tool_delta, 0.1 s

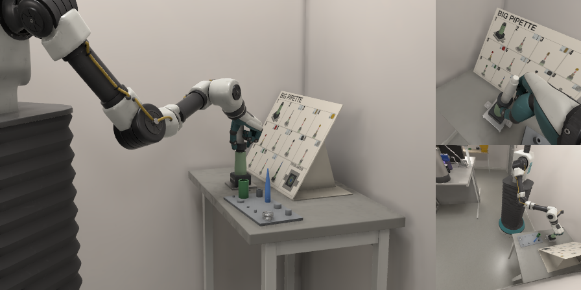R 67 336 1680, -18 93 33, 86 -2 52, 19, tips 14 23 124, 15 70 126, 7 43 70, -10 40 62, -21 40 56. Base. Camera 468, 0 20 98, 100 1 0

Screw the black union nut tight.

R502500501482498542485t503509498i501489497m500500497r500500498l500500498 B500500500
